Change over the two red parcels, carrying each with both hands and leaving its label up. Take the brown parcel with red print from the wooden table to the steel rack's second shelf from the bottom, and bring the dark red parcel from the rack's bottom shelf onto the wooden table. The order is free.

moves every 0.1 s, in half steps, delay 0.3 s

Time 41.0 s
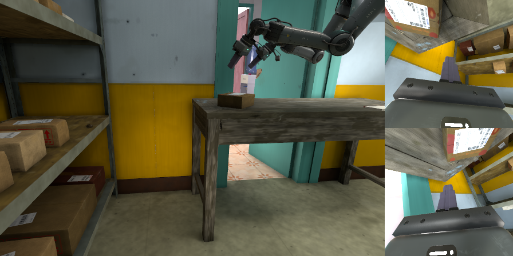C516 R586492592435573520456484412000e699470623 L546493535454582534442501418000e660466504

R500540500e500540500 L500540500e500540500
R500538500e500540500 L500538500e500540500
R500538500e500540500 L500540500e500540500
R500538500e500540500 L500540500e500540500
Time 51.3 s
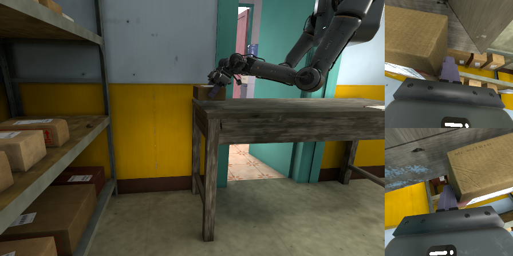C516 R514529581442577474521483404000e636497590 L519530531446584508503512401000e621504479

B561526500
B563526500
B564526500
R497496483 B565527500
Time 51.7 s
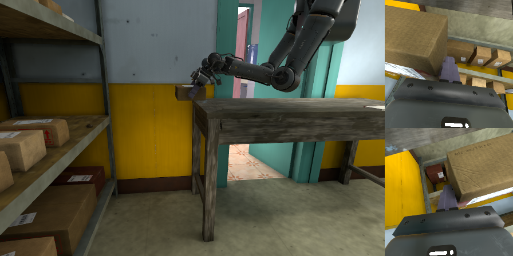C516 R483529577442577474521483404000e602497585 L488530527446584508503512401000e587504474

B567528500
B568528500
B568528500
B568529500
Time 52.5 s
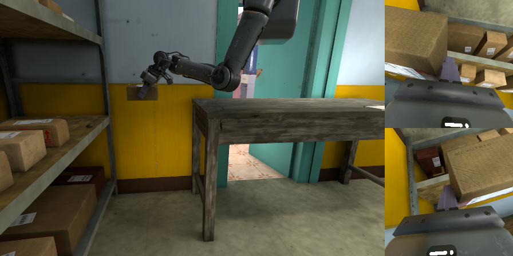C516 R420529568442577474521483404000e538497576 L424530518446584508503512401000e523504465

B567528500
B566528500
B565527500
B563526500
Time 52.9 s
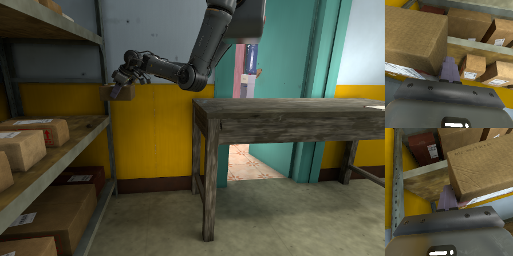C516 R387529564442577474521483404000e506497572 L392530513446584508503512401000e491504461

B562526500
B560525500
B558524500
B556523500
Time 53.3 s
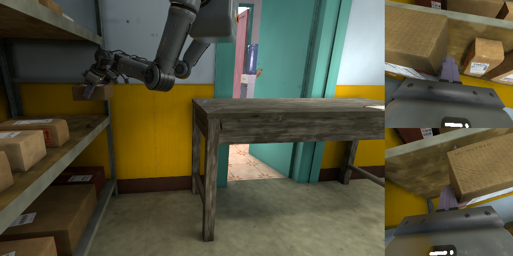C516 R357529559442577474521483404000e475497568 L362530509446584508503512401000e460504456

B554522500
B551521500
B547520500
B545519500
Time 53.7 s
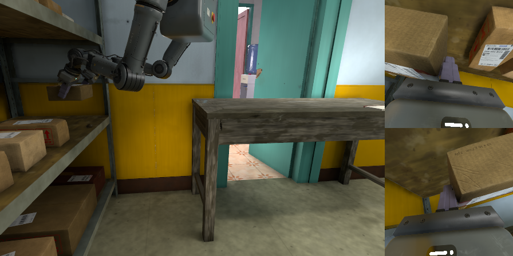C516 R330529555442577474521483404000e448497564 L335530505446584508503512401000e434504453

B542517500
B539516500
B535515500
B531513500
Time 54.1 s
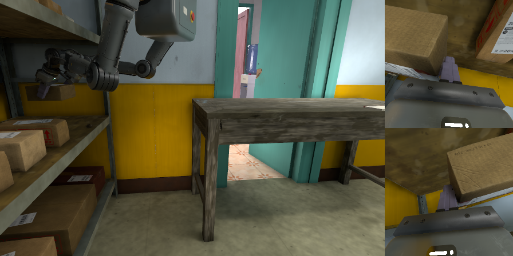C516 R311529553442577474521483404000e432497562 L316530503446584508503512401000e417504450

B528512500
B524510500
B520508499
B517507500
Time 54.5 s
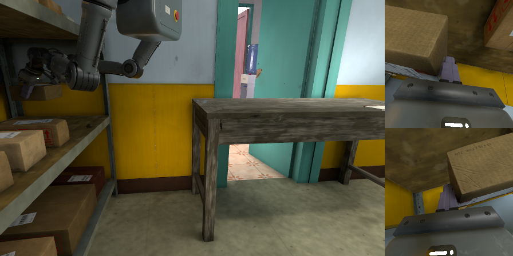C516 R293529550442577474521483404000e412497559 L298530500446584508503512401000e397504448

B513505500
B509504500
hold
hold
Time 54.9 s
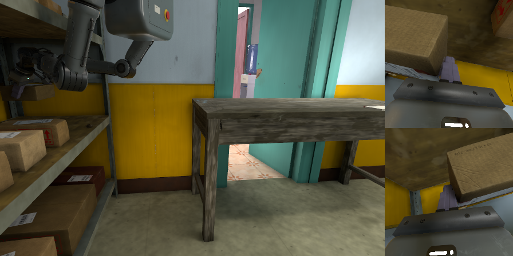C516 R286529549442577474521483404000e405497558 L290530499446584508503512401000e390504447

hold
hold
hold
hold
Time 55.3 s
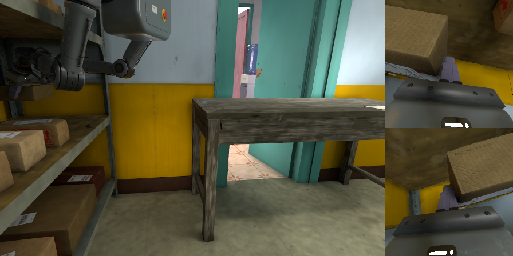C516 R284529549442577474521483404000e402497558 L289530499446584508503512401000e387504446

hold
hold
R501500484 L505496517
R505504487 L509502518
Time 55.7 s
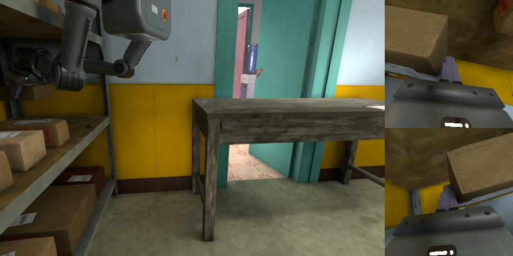C516 R284529549442577474521483404000e402497558 L289530499446584508503512401000e388504446

R510512490 L514510521
R516522493 L519520524
R521530496 L525528528
R527536497 L533534529
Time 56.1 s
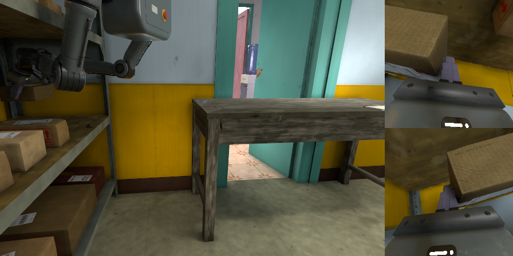C516 R286530550442577474521483404000e404497558 L290531500446584509503512401000e389505446

R533544501 L538542532
R538552504 L542550535
R542556507 L545554538
R543558509 L547556538504506501500
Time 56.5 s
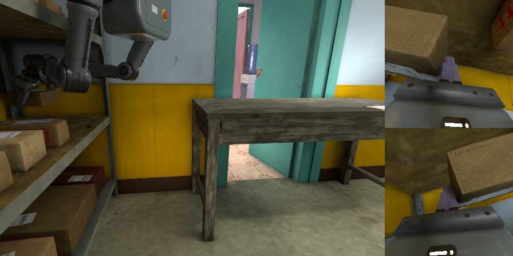C516 R290537552442577474521483404000e408500559 L295538502446584509503512401000e393506447

R541558509 L545556538
R540560506 L542556535
R534558503498500502500 L534554532
R523552497 L525550528
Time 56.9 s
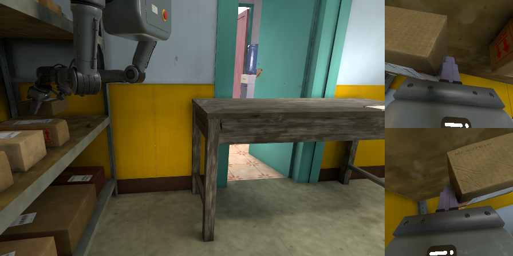C516 R300550557442577474521483404000e417504561 L304551507446584509502512401000e401508448

R512546490 L516542524
R503538486 L508536522
R501530484 L504526519
R499522484 L502516519
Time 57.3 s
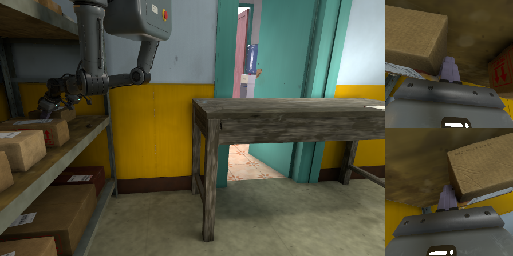C516 R307563561442577474520483404000e424506563 L311565510446584509502512401000e408508451

R498516481 L502512519
R498512481 L500508518
R498508481 L500504518
hold
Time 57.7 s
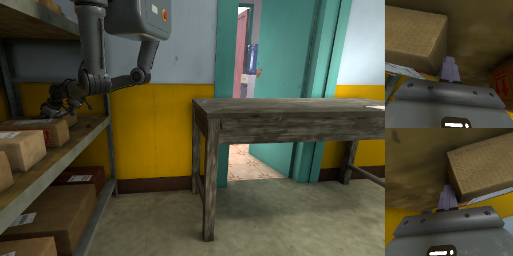C516 R307569561442577475520483403000e424506564 L311571510446584509502512401000e409508452

hold
R497500493 L502494509
R497500505 L505494497
R505500524 L511490484
